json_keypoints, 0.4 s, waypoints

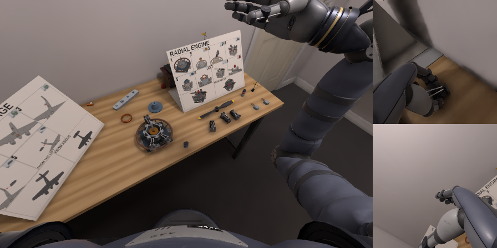R 454 -98 531, -11 99 5, 99 11 5, 96, tips 15 -12 123, 21 106 124, 4 106 125, -13 107 122, -28 104 102. L 26 846 19, -7 33 -94, 98 19 0, 24, tips 15 -27 124, 23 -66 125, 6 -66 125, -10 -40 66, -21 -40 60. Base. Head 0 54. Camera 123 0 625, 58 0 -81, 0 -100 0
{"right": {"points": [467.6, -217.4, 525.0, 396.3, -104.8, 528.0, 511.5, -91.9, 533.5], "thumb": [14.9, -12.1, 123.1], "index": [21.1, 105.7, 124.2], "middle": [3.9, 106.3, 125.3], "ring": [-12.6, 106.7, 121.6], "little": [-28.2, 104.4, 102.2]}, "left": {"points": [33.9, 806.2, 132.0, 47.2, 850.0, 19.0, 4.2, 841.6, 19.1], "thumb": [14.8, -27.0, 124.2], "index": [23.3, -65.9, 125.4], "middle": [6.2, -65.8, 125.4], "ring": [-10.1, -40.4, 65.8], "little": [-21.5, -39.5, 59.7]}, "base": [0.0, 0.0, 0.000], "head": [0.000, 0.950]}

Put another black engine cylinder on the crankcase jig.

{"right": {"thumb": [14.9, -12.0, 123.1]}, "left": {"points": [33.9, 806.3, 132.0, 38.1, 848.3, 19.0, 13.5, 843.4, 19.0], "thumb": [17.8, -57.5, 112.6], "index": [21.6, -51.6, 120.7], "middle": [5.3, -51.4, 118.8], "ring": [-10.1, -40.4, 62.8], "little": [-21.4, -39.5, 56.7]}, "head": [0.002, 0.951]}
